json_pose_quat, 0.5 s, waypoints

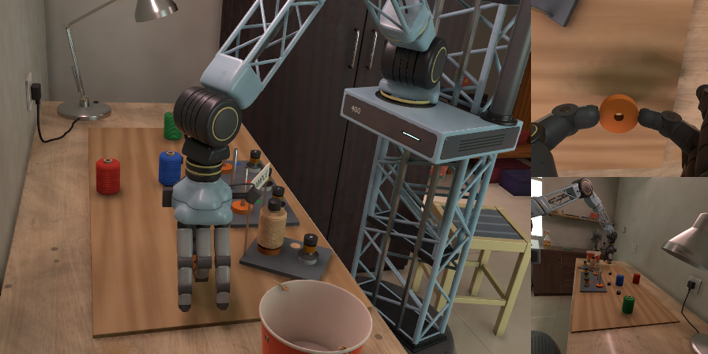R 783 262 60, 2 1 -100, 32 95 2, 43, tips 0 -35 158, 30 103 173, 0 31 160, -30 99 175. Camera 1171 1010 623, -52 -75 -41, -85 52 11
{"arm": {"position": [0.783, 0.262, 0.060], "rotation": [0.007, 0.161, 0.987, 0.009], "gripper": 0.043, "thumb": [0.000, -0.035, 0.158], "index": [0.030, 0.103, 0.173], "middle": [0.000, 0.031, 0.160], "ring": [-0.030, 0.099, 0.175]}}

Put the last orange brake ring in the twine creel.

{"arm": {"position": [0.715, 0.173, 0.105], "rotation": [0.006, 0.279, 0.960, 0.008], "gripper": 0.028, "thumb": [0.000, -0.031, 0.157], "index": [0.030, 0.097, 0.176], "middle": [0.000, 0.025, 0.159], "ring": [-0.030, 0.096, 0.176]}}
